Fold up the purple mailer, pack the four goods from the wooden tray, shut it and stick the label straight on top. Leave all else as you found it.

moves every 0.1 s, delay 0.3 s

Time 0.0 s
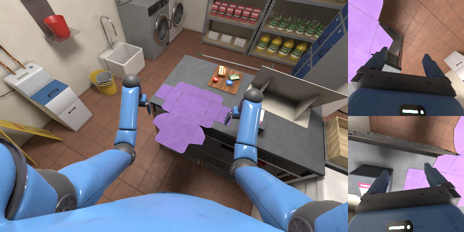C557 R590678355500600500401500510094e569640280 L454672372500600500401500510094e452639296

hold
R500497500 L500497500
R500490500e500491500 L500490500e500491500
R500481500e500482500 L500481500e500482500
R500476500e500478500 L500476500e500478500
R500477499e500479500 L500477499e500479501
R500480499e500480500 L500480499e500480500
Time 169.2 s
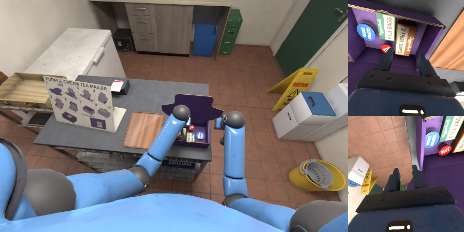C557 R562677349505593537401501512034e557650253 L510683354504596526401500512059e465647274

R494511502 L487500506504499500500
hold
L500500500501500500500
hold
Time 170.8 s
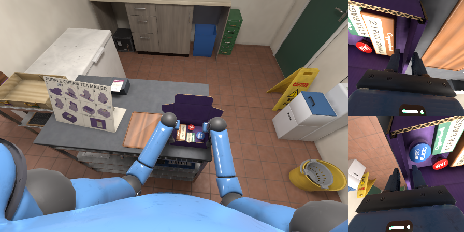C557 R554695353504593537401500512034e556650252 L499695359504593537401500512034e459649268

L500500500
hold
hold
hold
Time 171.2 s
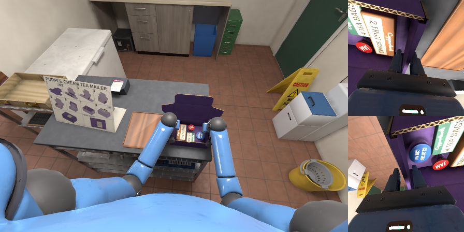C557 R554695353504593537401500512034e556650252 L499695360504593537401500512014e459649268

hold
hold
R499498500 L500499499
R499493500 L500493499
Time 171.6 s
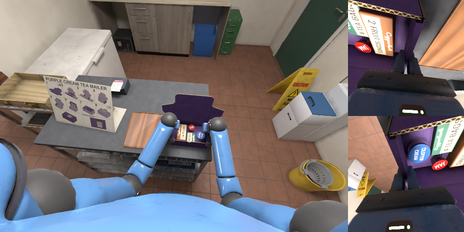C557 R554695353505593537401500512013e556650252 L499695360504593537401500512013e459649268

R498486501 L499486500
R492480504 L493480504500500500500
R483477508500500500500 L484477507
R473478513 L473478512
R466482517500499500500 L467483515500499500500
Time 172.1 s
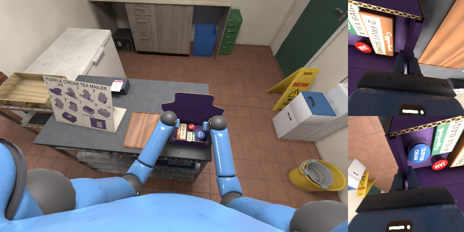C557 R553690354505593537401500512013e556650254 L498690360504593537401500512013e459649268

R470490515 L470490514
R478496510 L478496510
R489499505 L489499505
R497498501 L498498500
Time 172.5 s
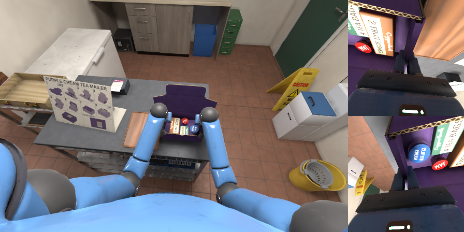C557 R540683360505593537401501511013e553648262 L486683366504593537401500511013e457648271

hold
hold
hold
B500498502
